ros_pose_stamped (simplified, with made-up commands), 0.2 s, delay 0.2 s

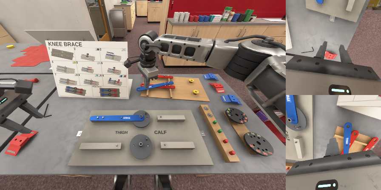R 492 -18 100, 0 1 -100, 91 42 1, 0. L 260 350 151, 0 0 -100, -100 -1 0, 40. Base. Head 0 47. Camera 120 0 429, 68 0 -73, 0 -100 0
right_pose: {position: {x: 0.4924, y: -0.0184, z: 0.1004}, orientation: {x: -0.537, y: -0.843, z: -0.005, w: 0.003}}
right_gripper: {position: 0.0000}
left_pose: {position: {x: 0.2604, y: 0.3496, z: 0.1514}, orientation: {x: 0.710, y: -0.704, z: -0.002, w: 0.001}}
left_gripper: {position: 0.0404}
base: {forward: 0.0000, left: 0.0000, turn_left: 0.000}
head: {pan: 0.000, tilt: 0.820}

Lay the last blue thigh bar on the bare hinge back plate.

right_pose: {position: {x: 0.5141, y: -0.0035, z: 0.1004}, orientation: {x: -0.558, y: -0.822, z: -0.074, w: 0.086}}
right_gripper: {position: 0.0451}
left_pose: {position: {x: 0.2604, y: 0.3494, z: 0.1512}, orientation: {x: 0.710, y: -0.704, z: -0.002, w: 0.001}}
base: {forward: -0.0002, left: 0.0000, turn_left: 0.000}
